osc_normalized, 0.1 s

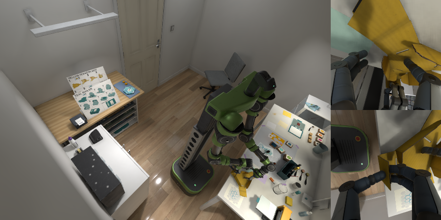R 320 63 799, 20 2 -98, 97 12 21, 0, tips 0 -8 128, 12 8 131, -12 8 131. L 413 150 783, -49 -13 -86, 40 -91 -9, 81, tips 0 49 145, 12 -48 147, -12 -48 147. Base. Camera 182 -910 2278, -44 48 -76, 65 75 10

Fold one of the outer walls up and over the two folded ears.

[0.035, 0.005, 0.020, 0.005, 0.009, -0.012, 1.00, 0.000, 0.000, 0.000, 0.000, 0.000, 0.000, 0.000, 0.000, 0.000, 0.000, 0.000, 0.000, 0.000, 0.000, 0.000, -0.35, 0.000, 0.000, 0.000, 0.000, 0.000, 0.000, 0.000, 0.000, 0.000, 0.000, 0.000, 0.000]
